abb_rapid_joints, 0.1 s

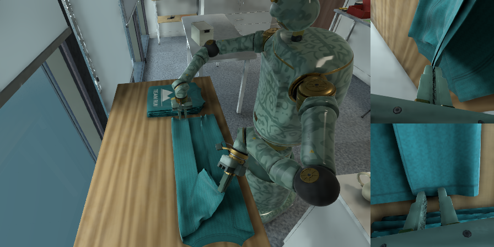R joints 86 21 -106 76 -118 80 -68, 530 -118 818, 0 1 -100, 98 21 0, 19. L joints 84 74 -112 142 68 -127 62, 361 401 916, 43 57 -70, -70 -29 -66, 2. Torso joints 322. Base. Camera 456 806 1617, 5 -74 -68, -100 -3 -4
T_ROB_R: MoveAbsJ [86.4,21.3,-105.7,76.0,-118.2,80.4,-67.9], vmax, fine, tool0;
T_ROB_R: g_MoveTo 19.4;
T_ROB_L: MoveAbsJ [83.6,74.1,-112.2,142.3,68.0,-127.1,61.7], vmax, fine, tool0;
T_ROB_L: g_MoveTo 2.3;
Set_torso [322.1];
Set_base [0.0,0.0,0.0];

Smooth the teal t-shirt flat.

T_ROB_R: MoveAbsJ [86.4,21.3,-105.7,75.9,-118.2,80.3,-67.9], vmax, fine, tool0;
T_ROB_L: MoveAbsJ [82.4,73.1,-116.0,142.6,63.2,-126.1,66.7], vmax, fine, tool0;
T_ROB_L: g_MoveTo 1.3;
Set_base [0.1,0.0,0.0];
